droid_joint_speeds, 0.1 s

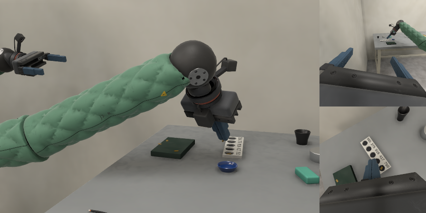R joints 16 10 36 95 29 -91 131, 744 -608 863, 57 20 -79, 33 -95 -1, 0. L joints -9 20 -16 128 70 -40 117, 574 37 988, 54 -84 -7, -82 -50 -26, 110. Torso joints 811. Camera 206 -1166 1093, 54 81 -21, 83 -56 -3

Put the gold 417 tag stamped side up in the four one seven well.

[0.02, 0.08, 0.00, -0.19, 0.15, 0.04, -0.25, 1.00, 0.00, 0.00, 0.00, 0.00, 0.01, 0.00, -0.01, 0.00, 0.001]
